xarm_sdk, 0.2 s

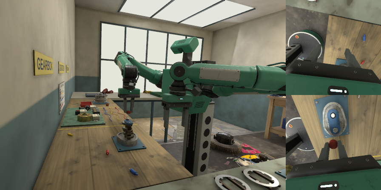R 537 86 162, -1 -1 -100, 99 -15 -1, 25. L 474 398 171, 0 0 -100, 99 -15 0, 71. Base. Camera 900 876 360, -49 -86 -12, -87 49 5
right.set_servo_cartesian([537.4, 86.0, 162.4, -179.7, 0.5, 81.3])
right.set_gripper_position(192)
left.set_servo_cartesian([473.8, 398.5, 170.7, -180.0, 0.3, 81.5])
left.set_gripper_position(550)
base.move(0.0, 0.0, 0.0)

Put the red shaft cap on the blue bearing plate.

right.set_servo_cartesian([550.4, 109.5, 162.4, -180.0, 0.2, 81.3])
right.set_gripper_position(3)
left.set_servo_cartesian([473.8, 398.4, 170.8, -180.0, 0.2, 81.5])
